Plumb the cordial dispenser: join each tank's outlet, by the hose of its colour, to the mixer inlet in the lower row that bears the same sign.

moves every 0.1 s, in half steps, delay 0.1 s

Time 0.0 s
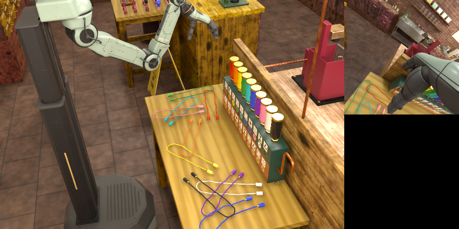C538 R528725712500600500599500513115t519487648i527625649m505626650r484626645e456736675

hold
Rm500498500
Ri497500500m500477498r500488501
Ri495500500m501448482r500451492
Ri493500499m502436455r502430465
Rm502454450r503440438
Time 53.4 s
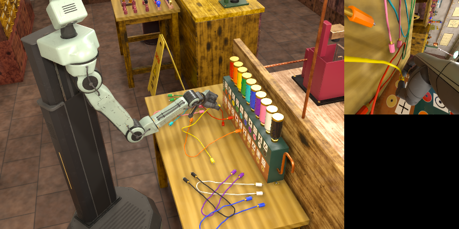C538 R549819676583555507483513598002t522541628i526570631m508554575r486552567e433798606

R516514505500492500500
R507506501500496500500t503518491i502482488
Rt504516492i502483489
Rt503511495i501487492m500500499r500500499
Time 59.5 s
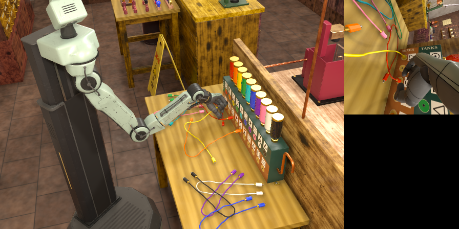C538 R551812645555580476529509595013t522534628i523579630m508552589r486549579e440795604

R503496448508534514500
R502496446508534514500
R502496446508532514500
R503498448510532513500
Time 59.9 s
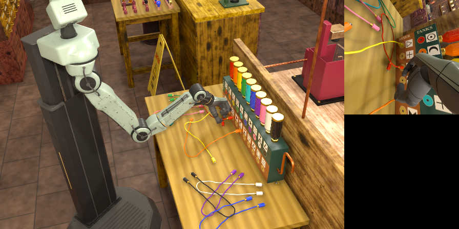C538 R551811633539587469552508585013t522534628i523579630m508552589r486549579e442794602

R505498447510532513500
R504498445511532512500
R502500446512532509500
R502500446512532509500
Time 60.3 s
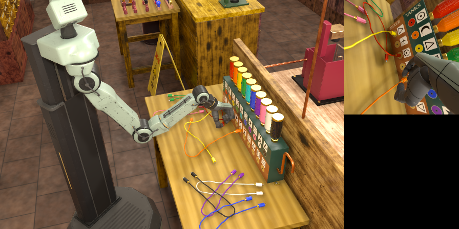C538 R551811621522593469570506571013t522534628i523579630m508552589r486549579e445793599

R504500445512532509500
R504500445512532509500
R504500445514532508500
R505500447516532507500
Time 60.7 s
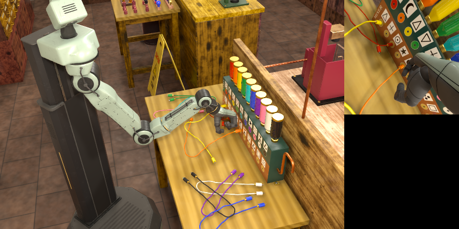C538 R551811609508597475585506552013t522534628i523579630m508552589r486549579e447793595

R502502446515532506500
R502502446515532506500
R504504445515532503500
R505504447515530503500
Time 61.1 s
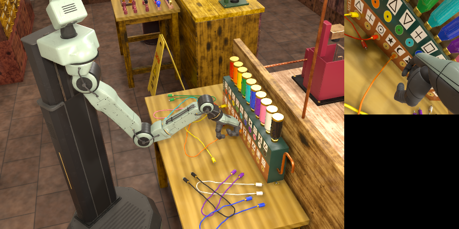C538 R551812598499599487595505530013t522534628i523579630m508552589r486549579e448792590

R503504448515530503500
R504504445516532500500
R502506446516532500500
R502506446515532498500
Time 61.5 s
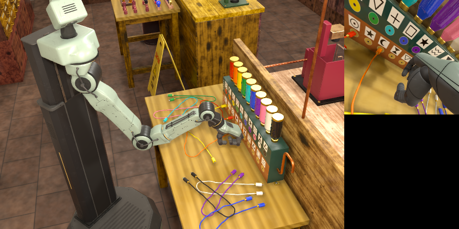C538 R552813586496600500600504507013t522534628i523579630m508552589r486549579e448792585

R505504447515532498500
R503506448516530496500
R505506447515530494500
R503508448515532494500
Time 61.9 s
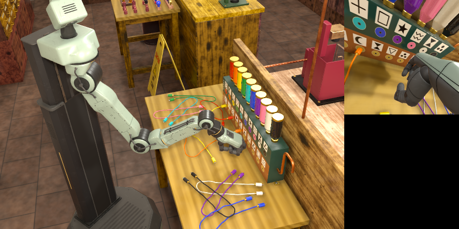C538 R553814575500599514599502483013t522534628i523579630m508552589r486549579e446793581

R503508448515532494500
R503510448515532494500
R503512448514530492500
R503514448513530490500
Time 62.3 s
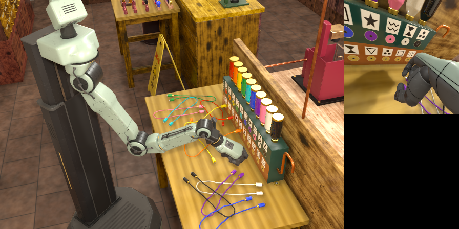C538 R554816564509597524591502460013t522534628i523579630m508552589r486549579e443794577

R503516452513532490500
R502518458511532491500
R501520465510530490500
R502518478509524491500
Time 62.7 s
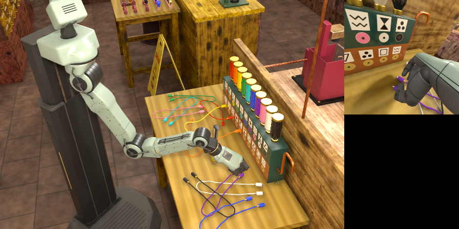C538 R556820554522593530579501439013t522534628i523579630m508552589r486549579e439796575

R500516488505518493500
R500510496504512495500
hold
hold
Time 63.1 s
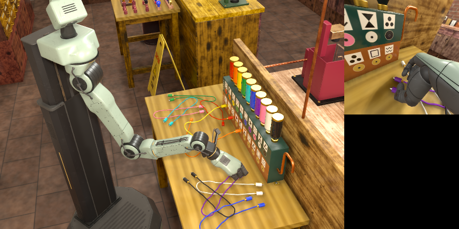C538 R556822551530590532571500430013t522534628i523579630m508552589r486549579e436798576

hold
hold
R501500502
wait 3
R516508496507502508500
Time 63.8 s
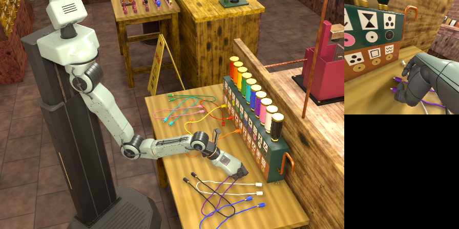C538 R556822552530590531571500430013t522534628i523579630m508552589r486549579e436798576

R529516491514502513500
R526520490513500511500
R515522494509500509500
R507520496
